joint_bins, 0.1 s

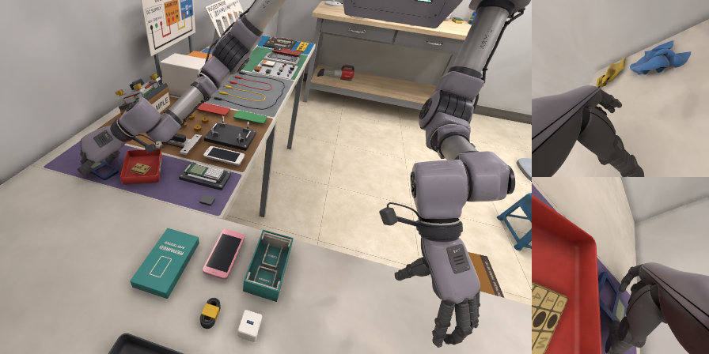R joints 8 33 47 -26 -27 34, 427 -706 10, -13 -56 -82, 93 -35 9, 33, tips 15 14 110, 24 79 112, 5 44 74, -11 40 66, -27 37 60. L joints 25 -8 78 152 72 -144, 619 152 97, 1 0 -100, -83 -55 -1, 96, tips 15 12 123, 26 -105 124, 5 -106 125, -16 -106 122, -40 -102 103. Torso joints 597. Base. Camera 942 -80 585, -74 -17 -65, -29 96 8

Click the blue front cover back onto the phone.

128 128 128 128 128 128 86 128 128 128 128 128 128 128 128 128 128 128 128 128 128 128 128 128 128 128 128 128 255 128 128 128 128 128 128 128 128 128 128 128 128 128 128 128 128 128 128 128
